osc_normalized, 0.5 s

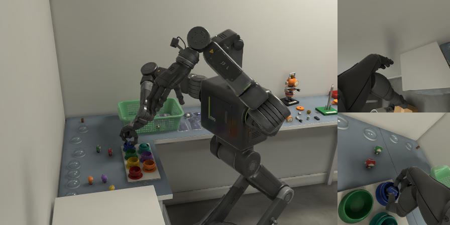R 332 -399 43, 0 0 -100, 41 -91 0, 12, tips 18 27 106, 18 66 108, 6 44 66, -10 42 58, -22 41 53. L 483 198 517, 0 0 -100, -100 0 0, 96, tips 15 12 123, 21 -106 124, 4 -106 125, -13 -107 122, -28 -104 102. Base. Camera 1013 1034 952, -49 -76 -42, -84 54 0

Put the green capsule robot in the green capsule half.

[0.270, -0.135, 0.131, 0.003, 0.000, 0.227, 0.75, -0.006, 0.004, 0.000, 0.000, 0.000, 0.000, 0.000, -0.001, 0.044, 0.001, -0.011, 0.027, -0.004, -0.010, 0.028, -0.003, 0.001, 0.001, 0.000, 0.000, 0.000, -1.00, 0.000, 0.000, 0.000, 0.000, 0.000, 0.000, 0.000, 0.000, 0.000, 0.000, 0.000, 0.000, 0.000, 0.000, 0.000, 0.000, 0.000, 0.000]
